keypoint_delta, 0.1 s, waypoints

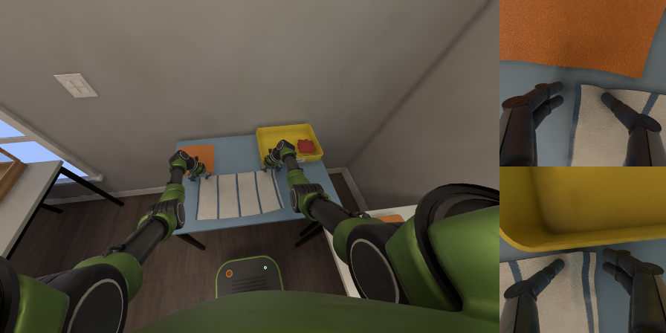R 137 896 573, 9 99 10, 99 -11 13, 55, tips 0 -36 146, 12 36 146, -12 36 147. L -304 896 514, -11 99 8, 98 10 14, 55, tips 0 36 146, 12 -36 146, -12 -36 147. Base. Head -8 56. Camera 1698, 0 83 56, 100 0 0

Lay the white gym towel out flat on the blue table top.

R500502500507500501498500500t500504500i500501500m500501500 L499503500495499498504499499t500497500i500500500m500500500 B500500500 E497498
